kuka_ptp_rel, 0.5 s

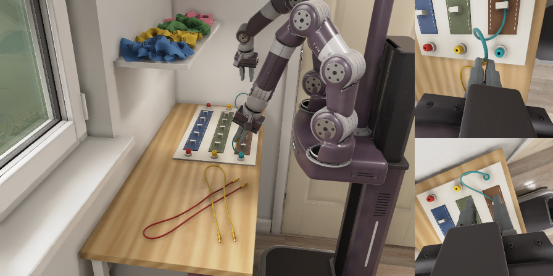R joints 29 2 25 104 -27 46 90, 339 -427 190, -6 -33 -94, -98 19 0, 30. L joints -33 1 31 127 -64 -1 -7, 339 6 98, 32 -21 -92, -91 21 -36, 7. Torso joints 643. Base. Camera 271 1200 713, 13 -88 -46, -99 -15 0

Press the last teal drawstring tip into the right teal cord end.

R: PTP_REL {A1 0.14, A2 -1.11, A3 2.27, A4 -1.05, A5 -0.01, A6 -0.20, A7 -0.07}
L: PTP_REL {A1 24.80, A2 14.51, A3 2.65, A4 -0.84, A5 -14.29, A6 -38.77, A7 11.81}
L: GRIP(0.0)
SET_torso({t1 2.7})
